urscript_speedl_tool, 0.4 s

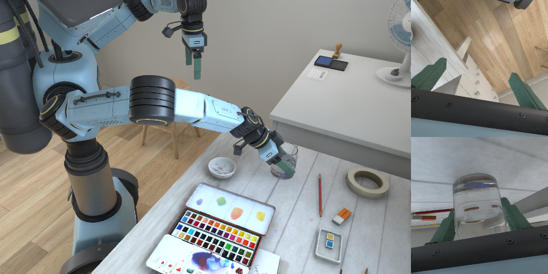R 253 622 737, 71 71 2, -5 1 100, 71. L -39 430 998, 0 100 0, -27 0 96, 110. Camera 664, 0 58 81, 100 -1 0

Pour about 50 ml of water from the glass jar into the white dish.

speedl(in_tool([-0.055, 0.000, -0.083, 0.00, 0.01, 0.00]), a=5) # right
rq_move(120) # right
speedl(in_tool([0.000, 0.000, 0.000, 0.00, 0.00, 0.00]), a=5) # left
rq_move(0) # left
